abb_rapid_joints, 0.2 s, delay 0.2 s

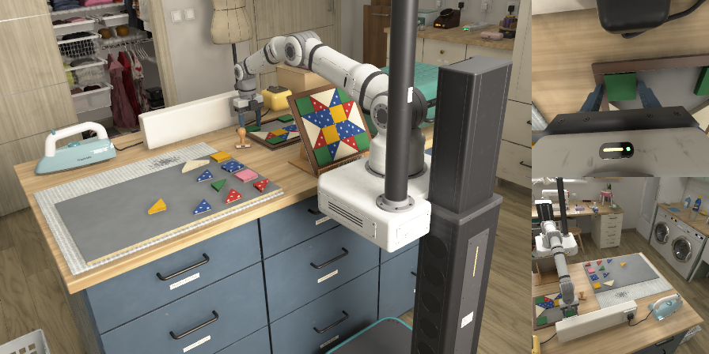R joints -1 69 47 0 65 1, 797 14 17, 0 0 -100, 0 -100 0, 62. Torso joints 593. Base. Camera -754 918 683, 76 -47 -45, -55 -83 -8
MoveAbsJ [-1.1,68.8,46.5,0.2,64.8,1.2], vmax, fine, tool0;
g_MoveTo 62.1;
Set_torso [593.5];
Set_base [0.0,0.0,0.0];

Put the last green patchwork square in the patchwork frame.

MoveAbsJ [-1.9,66.1,47.8,0.1,66.4,0.0], vmax, fine, tool0;
Set_base [0.2,0.0,0.0];
